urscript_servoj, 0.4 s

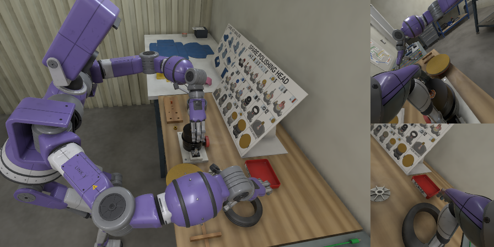R joints 105 56 -66 68 87 -60 -12, 647 -366 55, -1 3 -100, 94 34 0, 96, tips 15 -35 108, 21 128 108, 4 129 110, -12 129 106. L joints 120 21 -83 79 110 -66 -38, 534 -55 103, 0 0 -100, 5 100 0, 96, tips 15 12 123, 21 -104 125, 4 -104 125, -12 -106 122. Torso joints 365. Base. Camera 369 -699 703, 15 75 -65, 98 -17 3
servoj([1.8314, 0.9829, -1.1553, 1.1809, 1.5203, -1.0515, -0.2149]) # right
rq_move(0) # right
set_thumb([0.015, -0.035, 0.108]) # right
set_index([0.021, 0.128, 0.108]) # right
set_middle([0.004, 0.129, 0.110]) # right
set_ring([-0.012, 0.129, 0.106]) # right
servoj([2.0953, 0.3677, -1.4477, 1.3872, 1.9217, -1.1545, -0.6685]) # left
rq_move(0) # left
set_thumb([0.015, 0.012, 0.123]) # left
set_index([0.021, -0.104, 0.125]) # left
set_middle([0.004, -0.104, 0.125]) # left
set_ring([-0.012, -0.106, 0.122]) # left
set_torso([0.365])
set_base([0.000, 0.000, 0.0000])

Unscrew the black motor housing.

servoj([1.8312, 0.9832, -1.1549, 1.1805, 1.5213, -1.0518, -0.2157]) # right
set_thumb([0.015, -0.035, 0.107]) # right
set_middle([0.004, 0.128, 0.110]) # right
set_ring([-0.012, 0.129, 0.107]) # right
servoj([2.0651, 0.1978, -1.3700, 1.0705, 2.0452, -1.4835, -1.2049]) # left
rq_move(59) # left
set_thumb([0.015, 0.000, 0.125]) # left
set_index([0.021, -0.094, 0.126]) # left
set_middle([0.004, -0.094, 0.125]) # left
set_ring([-0.012, -0.094, 0.122]) # left
